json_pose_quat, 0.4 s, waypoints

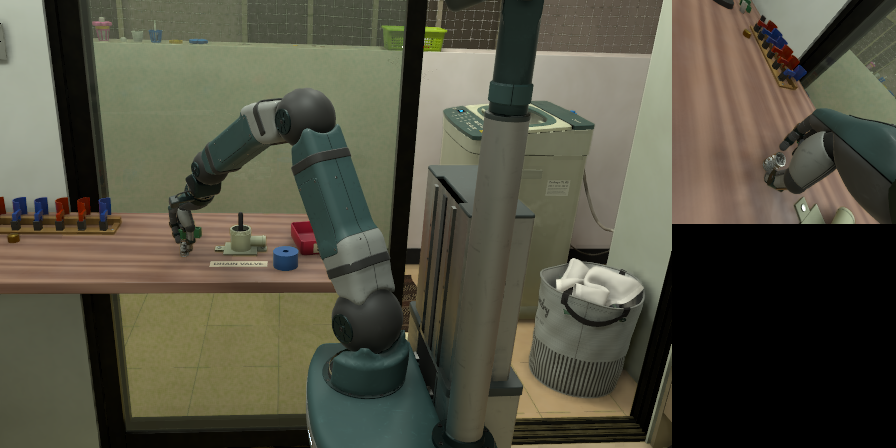R 415 -488 35, 0 0 -100, 57 -82 0, 22, tips 15 21 124, 15 73 125, 7 44 74. Base. Camera 218 878 622, -11 -92 -37, -99 10 4
{"arm": {"position": [0.415, -0.488, 0.035], "rotation": [0.001, 0.955, 0.298, 0.000], "gripper": 0.022, "thumb": [0.015, 0.021, 0.124], "index": [0.015, 0.073, 0.125], "middle": [0.007, 0.044, 0.074]}, "base": [0.000, 0.000, 0.000]}

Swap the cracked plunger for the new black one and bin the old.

{"arm": {"position": [0.415, -0.488, 0.034], "gripper": 0.005, "thumb": [0.015, 0.032, 0.124], "index": [0.015, 0.061, 0.125], "middle": [0.006, 0.044, 0.073]}}
